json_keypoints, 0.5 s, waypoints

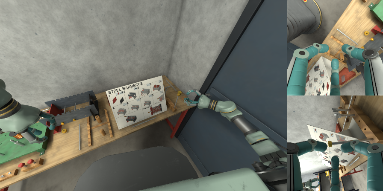R 532 -390 1004, 74 63 -26, -50 24 -83, 30, tips 0 -27 133, 19 10 133, -18 10 133. L 340 355 1129, 0 1 -100, 15 99 0, 33, tips 0 25 147, 21 -12 146, -22 -13 146. Base. Camera 104 -14 1523, 69 -11 -72, -16 -99 0
{"right": {"points": [443.6, -465.3, 1034.9, 544.4, -396.4, 1024.7, 519.5, -384.2, 983.1], "thumb": [0.0, -26.9, 132.8], "index": [18.6, 10.4, 132.8], "middle": [-17.9, 10.4, 132.7]}, "left": {"points": [340.2, 354.5, 1248.5, 343.9, 381.5, 1128.7, 335.7, 328.7, 1128.4], "thumb": [0.0, 24.7, 146.7], "index": [21.4, -11.9, 146.3], "middle": [-21.5, -12.6, 146.4]}, "base": [0.0, 0.0, 0.000]}

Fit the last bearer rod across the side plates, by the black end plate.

{"right": {"points": [428.8, -462.0, 937.7, 528.3, -393.7, 949.3, 517.0, -380.8, 919.9], "thumb": [0.0, -19.4, 130.7], "index": [13.1, 7.3, 130.2], "middle": [-12.4, 7.3, 130.1]}, "left": {"points": [340.6, 354.6, 1248.5, 344.3, 381.5, 1128.6, 336.0, 328.9, 1128.4], "index": [21.3, -11.7, 146.3], "middle": [-22.1, -12.0, 146.5]}, "base": [-0.1, 0.1, 0.000]}
